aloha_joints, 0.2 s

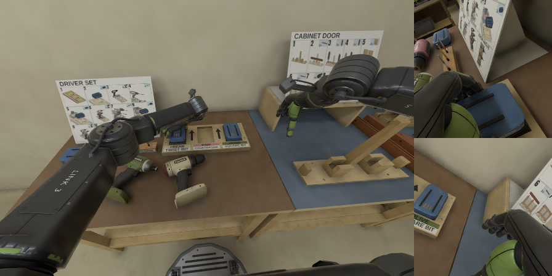R joints 136 69 -123 121 -103 72 -117, 456 -310 228, -1 1 -100, 98 -17 -1, 92, tips 15 -7 125, 21 100 126, 4 101 126, -13 101 121, -27 98 105. L joints 83 -1 -94 47 -130 100 -37, 639 91 62, 31 1 -95, -2 -100 -2, 70, tips 15 -5 124, 21 -90 125, 4 -90 125, -12 -90 122, -28 -92 108. Torso joints 369. Base. Camera 104 -10 540, 70 -6 -71, -9 -100 0
[1.441, -0.023, -1.644, 0.823, -2.270, 1.751, -0.642, 0.73, 0.015, -0.005, 0.124, 0.021, -0.090, 0.125, 0.004, -0.090, 0.125, -0.012, -0.090, 0.122, -0.028, -0.092, 0.108, 2.374, 1.206, -2.148, 2.115, -1.806, 1.262, -2.051, 0.96, 0.015, -0.007, 0.125, 0.021, 0.100, 0.126, 0.004, 0.101, 0.126, -0.013, 0.101, 0.121, -0.027, 0.098, 0.105, 0.369, 0.000, 0.000, 0.000]

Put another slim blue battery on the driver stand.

[1.425, -0.022, -1.648, 0.819, -2.275, 1.730, -0.630, 0.57, 0.016, -0.044, 0.117, 0.021, -0.070, 0.124, 0.004, -0.080, 0.124, -0.013, -0.085, 0.121, -0.028, -0.091, 0.109, 2.374, 1.207, -2.148, 2.116, -1.807, 1.262, -2.050, 0.96, 0.015, -0.007, 0.125, 0.021, 0.100, 0.126, 0.004, 0.101, 0.126, -0.013, 0.102, 0.121, -0.028, 0.100, 0.105, 0.369, 0.000, 0.000, 0.000]
